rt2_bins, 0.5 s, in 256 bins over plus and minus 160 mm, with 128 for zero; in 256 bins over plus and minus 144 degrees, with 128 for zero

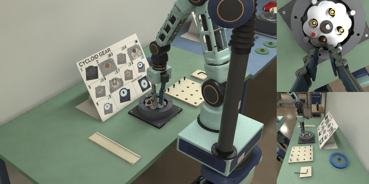R 359 -56 83, 0 0 -100, -24 -97 0, 25. Base. Camera -492 1080 1064, 54 -64 -55, -76 -65 0

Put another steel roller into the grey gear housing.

0 108 46 144 128 128 128 209 128 128 128
